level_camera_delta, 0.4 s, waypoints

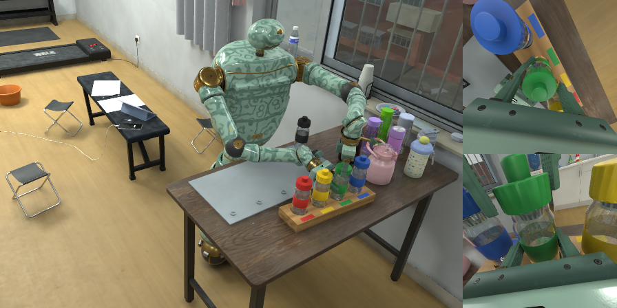R 501 998 1365, 68 21 -70, -72 1 -70, 60. L 498 914 1367, 0 100 0, -24 0 -97, 73. Base. Camera 1840, 3 54 84, 100 -6 0

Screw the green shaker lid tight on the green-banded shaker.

R500501500500500500490 L500500500500501500463 B500501500
